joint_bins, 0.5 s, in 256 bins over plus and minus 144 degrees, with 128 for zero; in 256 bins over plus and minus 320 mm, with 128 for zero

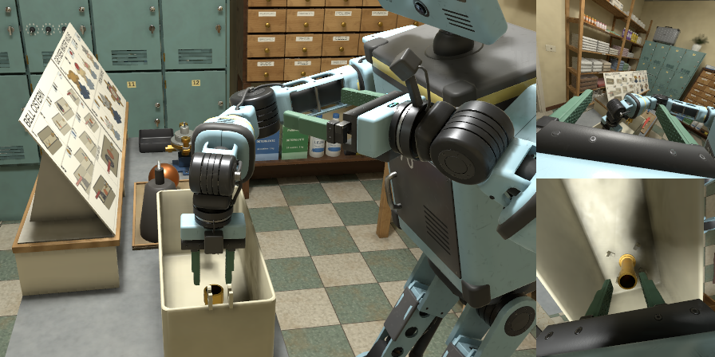R joints 95 1 -84 69 -103 91 166, 512 43 153, 2 0 -100, -99 16 -2, 46. L joints 59 86 -14 130 -44 31 -24, 398 229 534, 51 -86 -7, -86 -51 4, 110. Torso joints 480. Base. Camera 685 921 798, -27 -86 -44, -96 28 3

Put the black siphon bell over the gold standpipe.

133 147 126 152 124 125 108 114 128 128 128 128 129 128 127 255 128 128 128 128
